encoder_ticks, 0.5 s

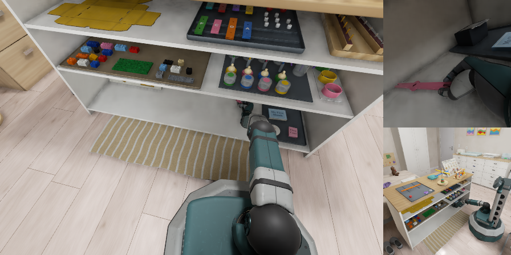R joints 9 98 44 -31 77, 858 -87 81, 78 47 -41, 50 -86 -4, 9, tips 15 29 124, 16 62 125, 6 44 69. Torso joints 12. Base. Head 5 55. Camera 12 179 953, 57 5 -82, 9 -100 0
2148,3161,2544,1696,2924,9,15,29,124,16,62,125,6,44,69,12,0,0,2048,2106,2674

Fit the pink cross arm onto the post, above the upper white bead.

2147,3088,2719,1595,2925,0,16,37,122,17,55,123,6,44,65,12,0,0,2048,2106,2674
